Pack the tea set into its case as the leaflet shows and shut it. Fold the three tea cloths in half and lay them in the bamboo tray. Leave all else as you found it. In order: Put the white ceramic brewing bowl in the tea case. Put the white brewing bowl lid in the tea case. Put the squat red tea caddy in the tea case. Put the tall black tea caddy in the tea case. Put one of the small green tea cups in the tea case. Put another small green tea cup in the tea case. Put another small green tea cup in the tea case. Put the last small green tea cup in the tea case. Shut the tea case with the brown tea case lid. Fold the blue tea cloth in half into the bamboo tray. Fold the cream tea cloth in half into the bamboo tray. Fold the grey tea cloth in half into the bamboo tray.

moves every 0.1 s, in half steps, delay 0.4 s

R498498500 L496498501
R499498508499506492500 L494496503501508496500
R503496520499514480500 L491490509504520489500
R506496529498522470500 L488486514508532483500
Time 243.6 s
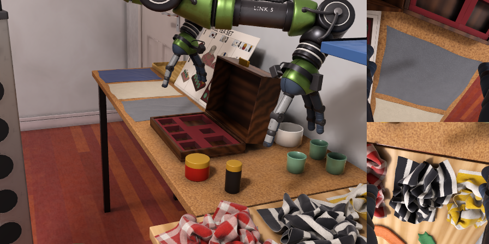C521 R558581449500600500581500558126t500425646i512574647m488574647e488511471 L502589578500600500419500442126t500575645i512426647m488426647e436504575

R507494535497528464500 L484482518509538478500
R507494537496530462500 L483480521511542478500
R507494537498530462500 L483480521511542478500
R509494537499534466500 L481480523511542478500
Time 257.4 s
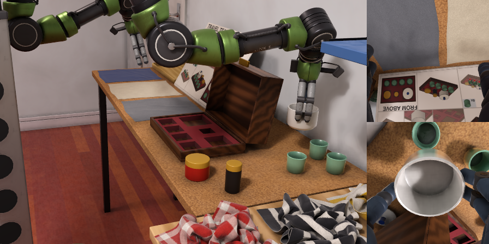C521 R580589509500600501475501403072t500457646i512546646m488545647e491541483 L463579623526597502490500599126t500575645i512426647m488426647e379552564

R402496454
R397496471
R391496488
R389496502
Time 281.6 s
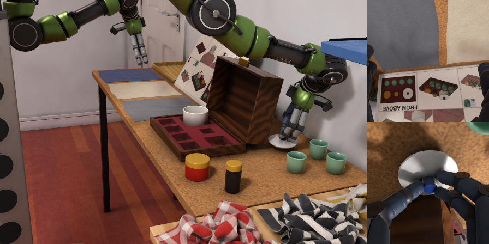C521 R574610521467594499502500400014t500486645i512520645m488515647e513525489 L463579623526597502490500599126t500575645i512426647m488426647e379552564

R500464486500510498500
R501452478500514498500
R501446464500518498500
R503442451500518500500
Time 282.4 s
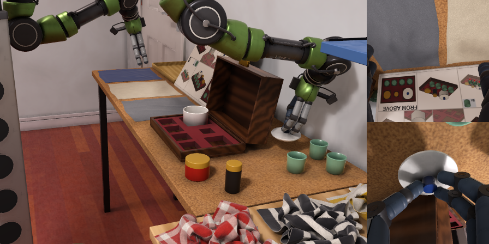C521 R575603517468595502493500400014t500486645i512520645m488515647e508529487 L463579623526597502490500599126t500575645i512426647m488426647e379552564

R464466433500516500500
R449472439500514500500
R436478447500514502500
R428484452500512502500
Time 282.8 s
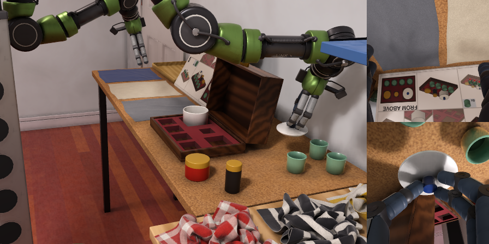C521 R575596508468595505484500401014t500486645i512520645m488515647e504533481 L463579623526597502490500599126t500575645i512426647m488426647e379552564

R423486457498510502500
R420488463498510500500
R417490474500510500500
R415490484500512500500
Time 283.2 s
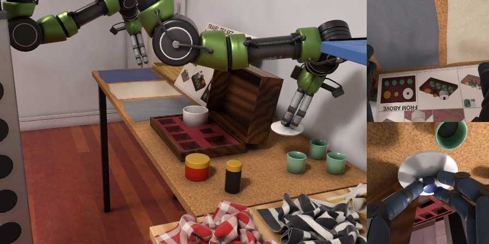C521 R568591497469595509475501403014t500486645i512520645m488515647e495539477 L463579623526597502490500599126t500575645i512426647m488426647e379552564

R413492499500510500500
R413492511500510502500
R416494522500510502500
R420494532500510502500
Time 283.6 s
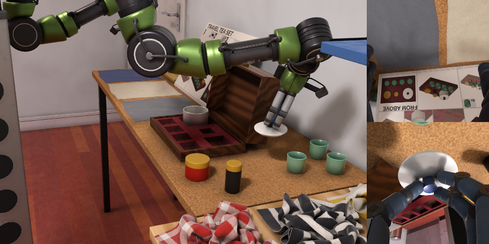C521 R555589491470595510469500405014t500486645i512520645m488515647e483545475 L463579623526597502490500599126t500575645i512426647m488426647e379552564

R425496543500510502500
R431496553498510502500
R438498562498510502500
R445500567496510503500
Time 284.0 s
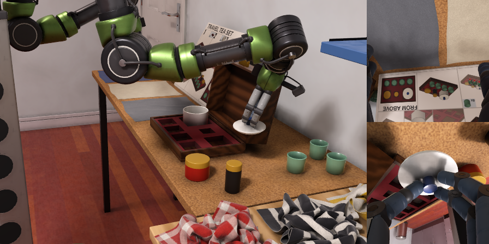C521 R542589493470595512464500407014t500486645i512520645m488515647e469550475 L463579623526597502490500599126t500575645i512426647m488426647e379552564

R450500570499510504500
R452502572499508504500
R454502573499508504500
R456504575498508502500
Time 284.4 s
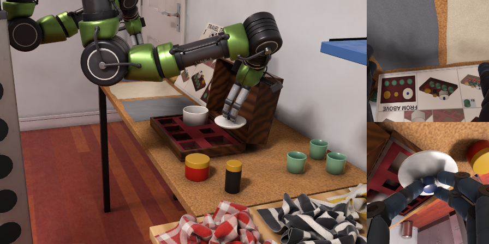C521 R532588501470594513459499409014t500486645i512520645m488515647e457552477 L463579623526597502490500599126t500575645i512426647m488426647e379552564

R459504577498508502500
R461504578498508502500
R465504578499506504500
R467506580499506504500
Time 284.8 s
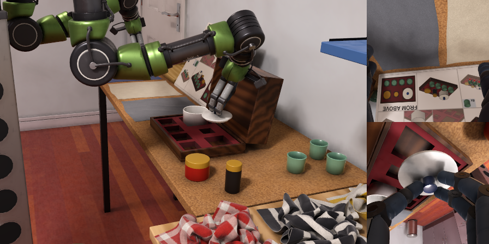C521 R524589512468594513454496411014t500486645i512520645m488515647e450552477 L463579623526597502490500599126t500575645i512426647m488426647e379552564

R471506579498506502500
R473508581500508500500
R478510582
R482512582502506500500
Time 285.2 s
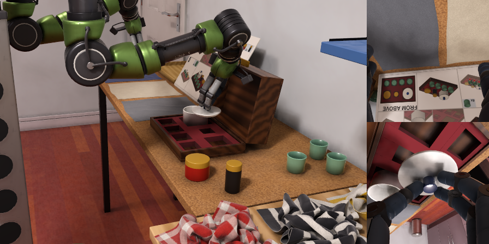C521 R518590525467594512451494413014t500486645i512520645m488515647e447552477 L463579623526597502490500599126t500575645i512426647m488426647e379552564

R488514581502506500500
R491514578502506500500
R492514570500506500500
R495512561
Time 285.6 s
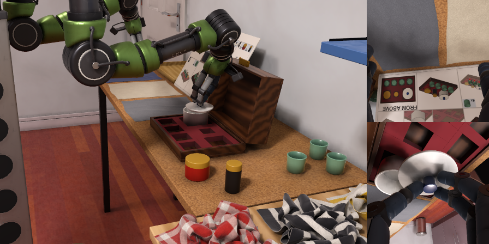C521 R514592538467593513448493415014t500486645i512520645m488515647e447552477 L463579623526597502490500599126t500575645i512426647m488426647e379552564

R497510549500504500500
R497508537
R500504524
hold
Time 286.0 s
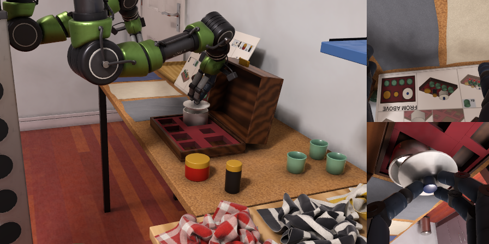C521 R513594550467593514446493416014t500486645i512520645m488515647e450552479 L463579623526597502490500599126t500575645i512426647m488426647e379552564

hold
R498498500
hold
hold
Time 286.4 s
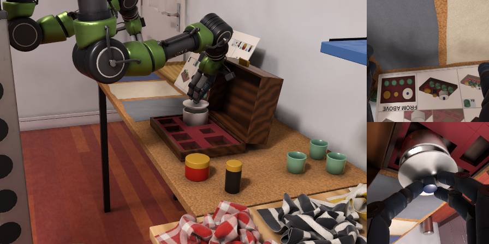C521 R513596556467593514445493417014t500486645i512520645m488515647e453552481 L463579623526597502490500599126t500575645i512426647m488426647e379552564

hold
hold
R499500496
hold
hold
R500498498
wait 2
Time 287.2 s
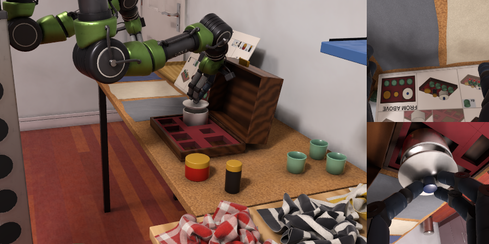C521 R513596556467593514444493417014t500486645i512520645m488515647e453552481 L463579623526597502490500599126t500575645i512426647m488426647e379552564

R500502500
R500506498
R498510498
R498510498
R498510498
R500510500
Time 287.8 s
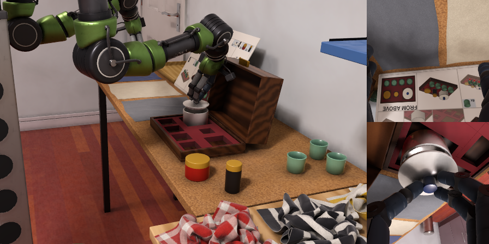C521 R513596556467593514444493417014t500486645i512520645m488515647e453552481 L463579623526597502490500599126t500575645i512426647m488426647e379552564

R500510498
R500510500
R500510498
R498510498
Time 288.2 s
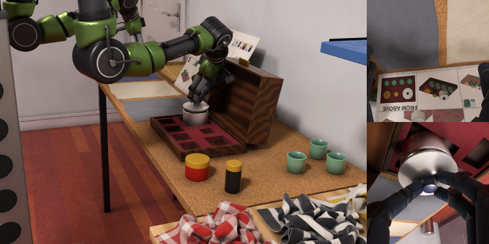C521 R513598556467593514444493417014t500486645i512520645m488515647e453552481 L463579623526597502490500599126t500575645i512426647m488426647e379552564

hold
hold
hold
hold
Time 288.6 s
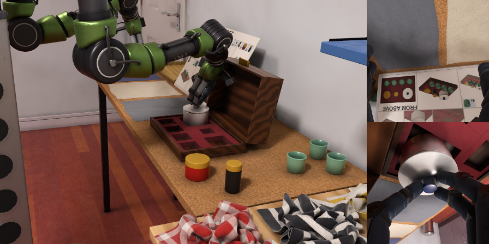C521 R513600556467593514445493417014t500486645i512520645m488515647e453552481 L463579623526597502490500599126t500575645i512426647m488426647e379552564

Rt500503499m500494498
Rt500500501m500499500
Rt500498500i500502500m500502500
Rt500497500i500503500m500503500
R500500500t500496499i500505500m500504499
Rt500490500i500509501m500509500
Rt500488500i500509501m500510500
Ri500505501
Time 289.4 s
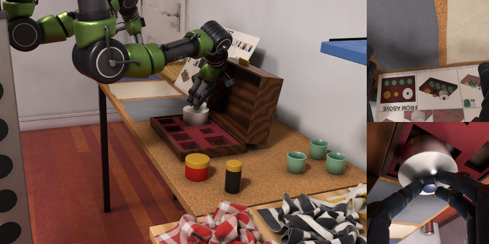C521 R513600556467593514444493417017t500485646i512521645m488516647e453552481 L463579623526597502490500599126t500575645i512426647m488426647e379552564

Ri500500501
Ri500497500
Ri500498500
hold
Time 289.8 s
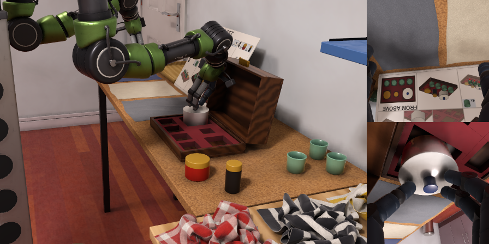C521 R513601556467593514444493417033t500476645i512528646m488524647e453552481 L463579623526597502490500599126t500575645i512426647m488426647e379552564

hold
R498486498t500491500i500508500m500509500
R495474495t500483500i500517500m500517500
R492460487499498496500t500479500i500521500m500521500
R488452475499496492500i500515500
R485452456498492486500
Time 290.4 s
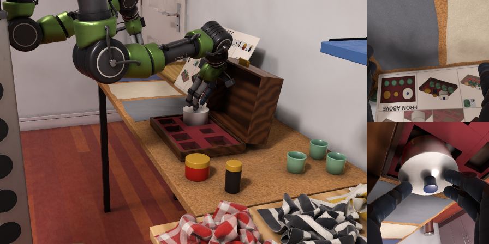C521 R513601556467593514444493417040t500471645i512528646m488528647e453552481 L463579623526597502490500599126t500575645i512426647m488426647e379552564

R483456436497490482500
R479464414497486478500
R481472398495486477500
R482482387495486479500
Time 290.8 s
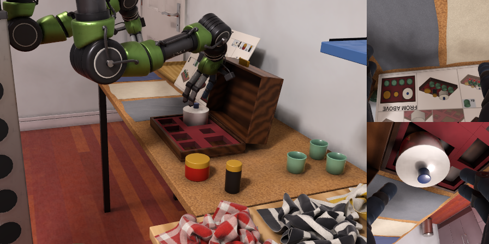C521 R512595554469594514445494416081t500450645i512548647m488548647e452552480 L463579623526597502490500599126t500575645i512426647m488426647e379552564

R485490383495486480500
R487494381493486483500
R489498380494486485500
R491500380494486487500
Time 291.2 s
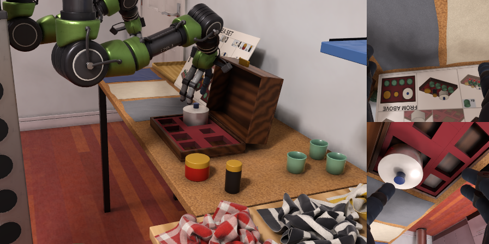C521 R510589540480597510451499413084t500449645i512550647m488550647e443552474 L463579623526597502490500599126t500575645i512426647m488426647e379552564

R491502380494486489500
R493504380492488489500
R495506380492488489500
R499510385495490491500
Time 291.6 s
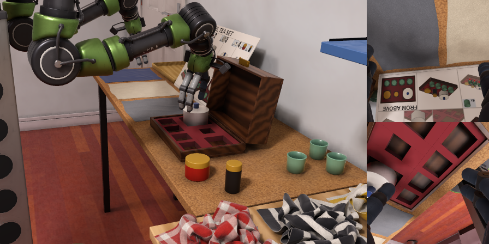C521 R508588524488599507457501410084t500449645i512550647m488550647e430550469 L463579623526597502490500599126t500575645i512426647m488426647e379552564

R499510411495492493500
R500506445
R499502476498498498500
hold
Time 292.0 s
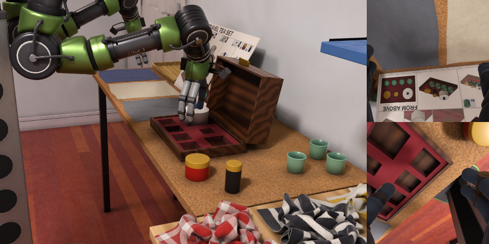C521 R508589502495600503464501407084t500449645i512550647m488550647e421548473 L463579623526597502490500599126t500575645i512426647m488426647e379552564

hold
hold
R500502484500498500500
R502506469500496498500
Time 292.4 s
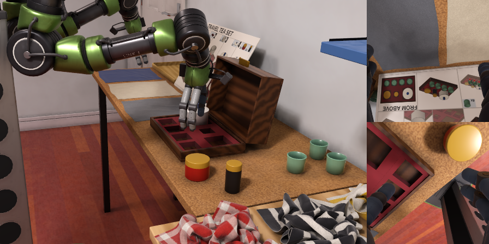C521 R508590493497600502466501406084t500449645i512550647m488550647e419547478 L463579623526597502490500599126t500575645i512426647m488426647e379552564

R503514453500492498500
R504520445498490498500
R504528443497488496500
R504536443497488496500
R502542447497486496500
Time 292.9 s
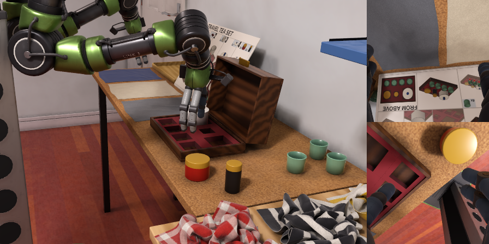C521 R509591491497600502468501405084t500449645i512550647m488550647e419547479 L463579623526597502490500599126t500575645i512426647m488426647e379552564

R503550451498486498500
R502554461
R502558471500492498500
R499554482
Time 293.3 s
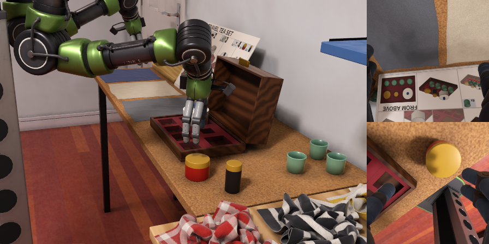C521 R509595483499600501473500404084t500449645i512550647m488550647e421548483 L463579623526597502490500599126t500575645i512426647m488426647e379552564

R499548490
R497540496
R498530498
R498520500
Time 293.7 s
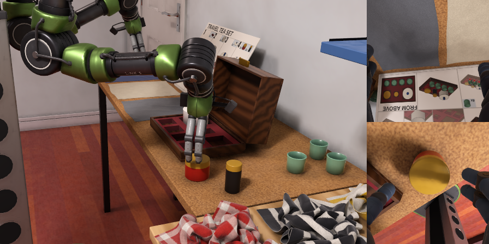C521 R510604476500600500479500402084t500449645i512550647m488550647e424549484 L463579623526597502490500599126t500575645i512426647m488426647e379552564

hold
hold
hold
hold
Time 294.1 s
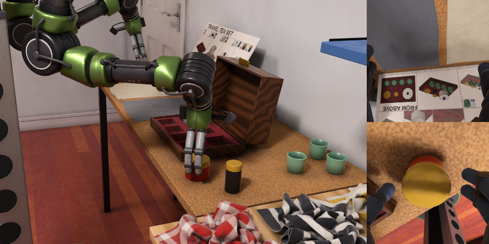C521 R510611475500600500480500402084t500449645i512550647m488550647e425549485 L463579623526597502490500599126t500575645i512426647m488426647e379552564

Rt500505500i500496500m500496500
Ri500495500m500495500
Rt500505500i500495500
Rt500505500i500495500m500495500
Rt500505500i500495500m500495500
Rt500505500i500495500m500495500
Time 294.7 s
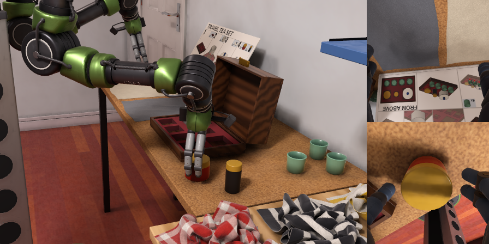C521 R510612475500600500480500402083t500450645i512549647m488549647e425549485 L463579623526597502490500599126t500575645i512426647m488426647e379552564

Rt500505500i500495500m500495500
Rt500505500i500495500m500495500
Rt500505500i500495500m500495500
Rt500505500i500495500m500495500
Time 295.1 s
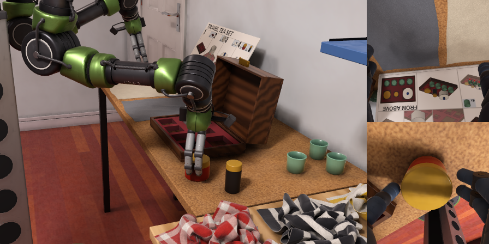C521 R510612475500600500480500402070t500456645i512543647m488543647e425549485 L463579623526597502490500599126t500575645i512426647m488426647e379552564

Rt500505500i500495500m500495500
Rt500500501i500499500m500495500
Rt500502500i500498500m500498500
Rt500508498i500494499m500495499
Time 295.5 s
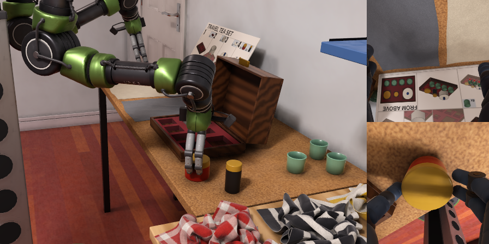C521 R510612475500600500480500402059t500462645i512537647m488538647e425549485 L463579623526597502490500599126t500575645i512426647m488426647e379552564

Rt500514497i500491499m500492499
Rt500514497i500490498m500490498
Rt500514497i500488498m500489498
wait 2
R500494498 L498494500
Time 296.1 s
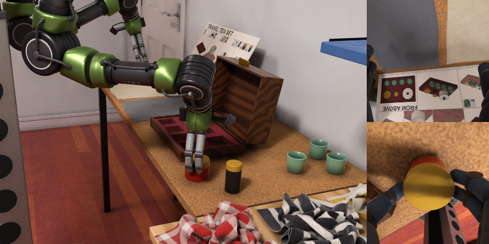C521 R510612475500600500480500402052t500465645i512535646m488534647e425549485 L463579623526597502490500599126t500575645i512426647m488426647e379552564

R500480498e502484500 L498480500e500482500
R500462498e502464500 L500462500e500464500
R498448500e500448500 L500448498e498448500
R498444500e500442500 L498444498e498442498
R498448500e500448500 L498450498e498448498
R498464498e500464500 L498466498e498462498
hold
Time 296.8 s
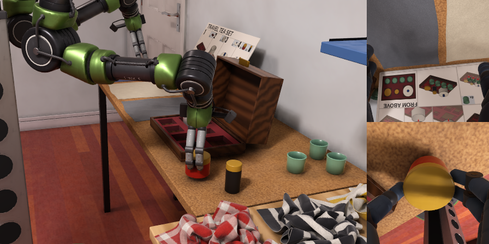C521 R510608475500600500480500402052t500465645i512535646m488534647e425547485 L463576623526597502490500599126t500575645i512426647m488426647e379550564

hold
hold
L498496500
hold
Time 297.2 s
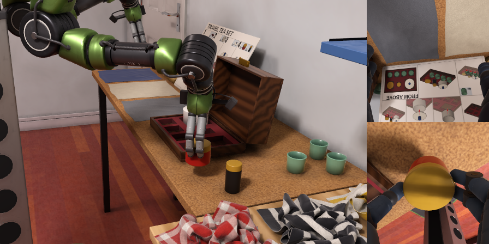C521 R510601475500600500480500402052t500465645i512535646m488534647e425539485 L463569623526597502490500599126t500575645i512426647m488426647e379542564

hold
R502496514
R506494529
R511492545
R512492557
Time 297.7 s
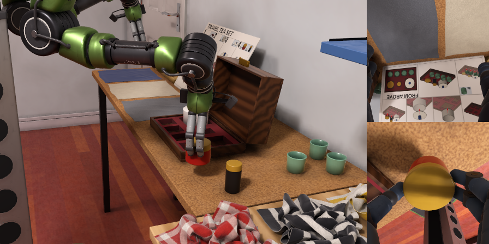C521 R510600475500600500480500402052t500465645i512535646m488534647e425538485 L463568623526597502490500599126t500575645i512426647m488426647e379541564

R518494566500500500500
R521494574
R523494577
R526496579
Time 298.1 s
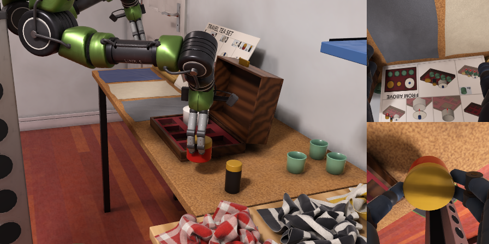C521 R511600479500600500480500402052t500465645i512535646m488534647e424538483 L463568623526597502490500599126t500575645i512426647m488426647e379541564

R526498579
R528498579
R529500577
R529502575
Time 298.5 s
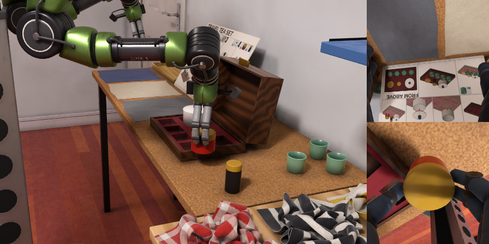C521 R514599488500600499480499402052t500465645i512535646m488534647e425538479 L463568623526597502490500599126t500575645i512426647m488426647e379541564

R528504569
R527504563
R524506553
R520510542
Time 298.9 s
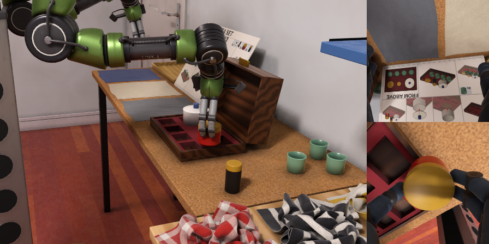C521 R519599502500600499480499402052t500465645i512535646m488534647e430539475 L463568623526597502490500599126t500575645i512426647m488426647e379541564

R513514531
R509516519
hold
R503506504
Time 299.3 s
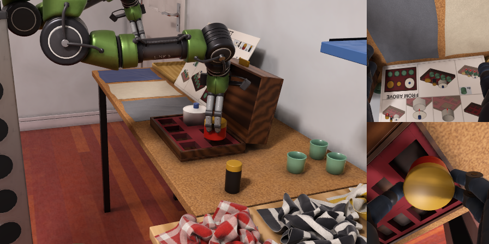C521 R524600513500600499480499402052t500465645i512535646m488534647e437540474 L463568623526597502490500599126t500575645i512426647m488426647e379541564

hold
hold
R498498500
hold
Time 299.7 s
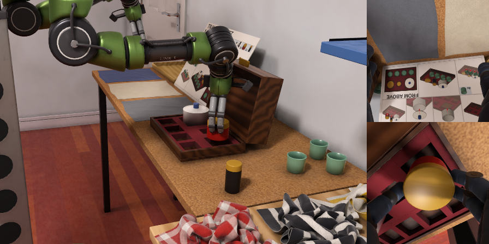C521 R526603517500600500480500402052t500465645i512535646m488534647e440540475 L463568623526597502490500599126t500575645i512426647m488426647e379541564

hold
R498502498
R500508498500498500500
R500512498
R500514500
R498514500
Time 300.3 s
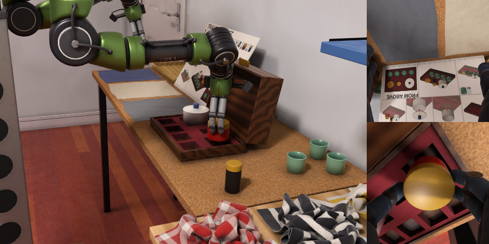C521 R526603517500600500480500402052t500465645i512535646m488534647e440540475 L463568623526597502490500599126t500575645i512426647m488426647e379541564

R498514500
R498512498
R500512498
R500512498
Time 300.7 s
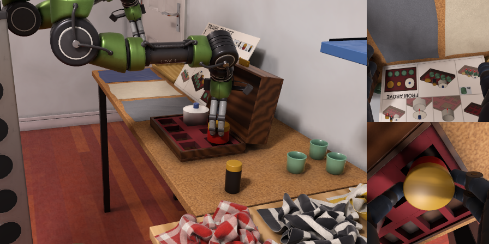C521 R526605517500600500481500402052t500465645i512535646m488534647e440541475 L463568623526597502490500599126t500575645i512426647m488426647e379541564

R500512500
R498508500
hold
hold
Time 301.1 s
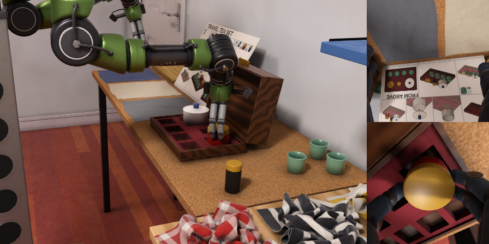C521 R526607517500600500481500402052t500465645i512535646m488534647e441541475 L463568623526597502490500599126t500575645i512426647m488426647e379541564

hold
Rt500510499i500491499m500491499
Rt500503500i500497500m500497500
Rt500499500i500501500m500501500
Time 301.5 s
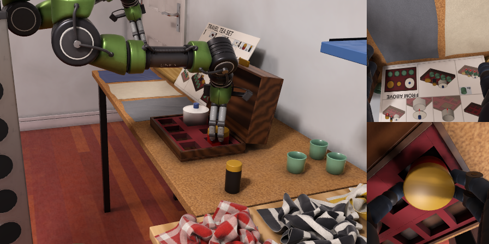C521 R526609517500600500481500402052t500465645i512535646m488534647e441541475 L463568623526597502490500599126t500575645i512426647m488426647e379541564

Rt500498500i500502500m500502500
Rt500497500i500503500m500504500
Rt500496500i500504500m500504500
Rt500491500i500509500m500509500
hold
hold
Ri500502500
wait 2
